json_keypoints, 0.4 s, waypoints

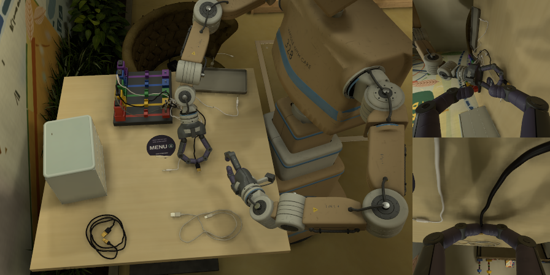R 474 92 9, 6 63 -78, -100 9 0, 0, tips 0 -8 130, 0 8 131. L 412 189 135, 7 -93 -37, -3 37 -93, 22, tips 0 19 130, 0 -19 131. Base. Camera 685 730 1124, -20 -53 -82, -94 34 1
{"right": {"points": [467.7, 16.7, 101.9, 484.3, 91.4, 8.8, 464.4, 93.1, 8.8], "thumb": [0.0, -7.8, 129.6], "index": [0.0, 7.6, 130.8]}, "left": {"points": [404.3, 300.3, 179.8, 411.7, 197.0, 115.9, 413.0, 181.6, 154.5], "thumb": [0.0, 19.2, 130.4], "index": [0.0, -18.9, 130.6]}, "base": [0.0, 0.0, 0.000]}

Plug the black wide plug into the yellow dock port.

{"right": {"points": [454.4, -1.3, 144.2, 471.7, 73.8, 51.7, 451.7, 75.6, 51.7], "thumb": [0.0, 3.7, 122.1], "index": [0.0, -11.4, 117.4]}, "left": {"points": [405.2, 270.8, 173.9, 412.4, 167.8, 109.3, 413.8, 152.0, 148.4], "thumb": [0.0, 19.4, 130.4], "index": [0.0, -19.5, 130.6]}, "base": [0.0, -0.1, 0.000]}
